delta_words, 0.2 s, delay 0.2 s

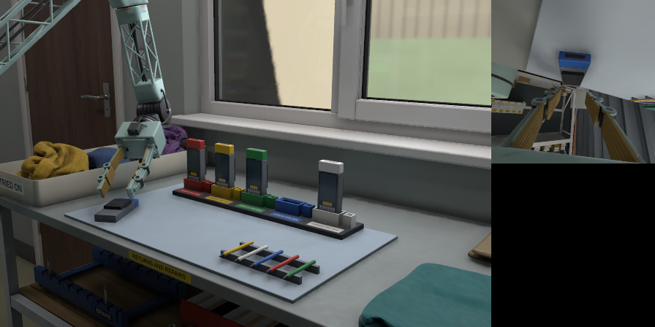R -332 359 1314, -15 47 -87, 98 -5 -19, 67. Base. Camera 439, 0 22 98, 100 0 0

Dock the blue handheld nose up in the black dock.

R left 7 down 11 tipleft 3 B500500500
